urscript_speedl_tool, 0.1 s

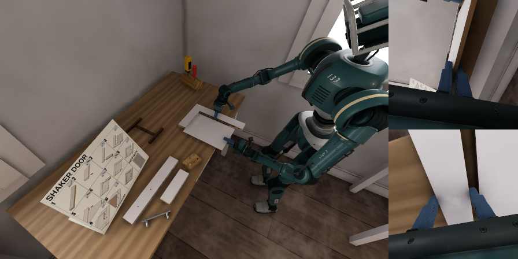R 180 891 916, -9 99 6, -51 0 -86, 57. L 214 909 710, -82 0 57, 0 100 0, 6. Base. Camera 1719, 2 75 66, 100 -2 0

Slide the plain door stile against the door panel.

speedl(in_tool([0.000, 0.000, 0.000, 0.00, 0.00, 0.00]), a=5) # right
rq_move(135) # right
speedl(in_tool([0.002, -0.001, -0.033, 0.00, 0.00, 0.00]), a=5) # left
rq_move(255) # left
set_base([0.000, 0.000, 0.00])
